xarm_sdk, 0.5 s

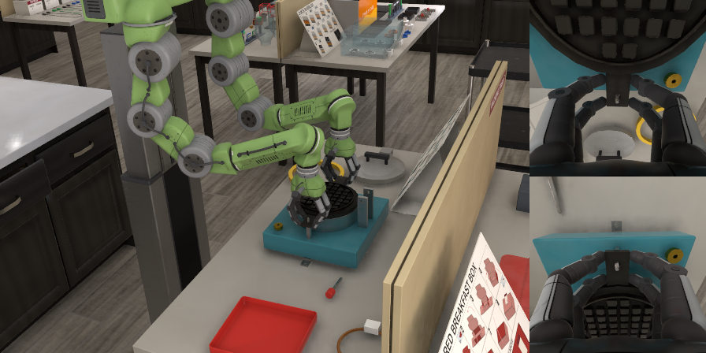R 444 -84 125, -1 0 -100, -100 0 1, 29, tips 19 -22 147, 18 23 147, -18 22 147, -18 -23 147. L 445 166 126, 0 0 -100, -100 0 0, 30, tips 18 23 147, 18 -23 147, -18 -23 147, -18 23 147. Base. Camera 1061 -1465 1092, -42 77 -48, 89 44 -7
right.set_servo_cartesian([443.7, -84.1, 125.3, 179.6, 0.0, -89.7])
right.set_gripper_position(195)
right.move_thumb(18.8, -22.4, 146.9)
right.move_index(18.4, 22.6, 146.6)
right.move_middle(-18.4, 22.3, 146.7)
right.move_ring(-18.4, -23.0, 146.6)
left.set_servo_cartesian([444.6, 165.5, 125.7, 179.9, -0.2, -89.9])
left.set_gripper_position(201)
left.move_thumb(18.2, 23.0, 147.3)
left.move_index(18.4, -22.8, 146.8)
left.move_middle(-18.4, -23.0, 146.8)
left.move_ring(-18.4, 23.2, 147.0)
base.move(0.0, 0.0, 0.0)

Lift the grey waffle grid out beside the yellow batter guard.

right.set_servo_cartesian([443.5, -84.0, 133.8, 179.6, 0.0, -89.7])
right.set_gripper_position(85)
right.move_thumb(18.8, -11.4, 142.8)
right.move_index(18.4, 6.6, 140.6)
right.move_middle(-18.4, 7.3, 140.7)
right.move_ring(-18.4, -6.9, 140.6)
left.set_servo_cartesian([444.6, 165.7, 134.0, 179.9, -0.2, -89.9])
left.set_gripper_position(82)
left.move_thumb(18.2, 8.9, 142.0)
left.move_index(18.4, -6.6, 140.6)
left.move_middle(-18.4, -6.8, 140.6)
left.move_ring(-18.4, 4.0, 139.8)
base.move(-0.1, 0.1, 0.0)
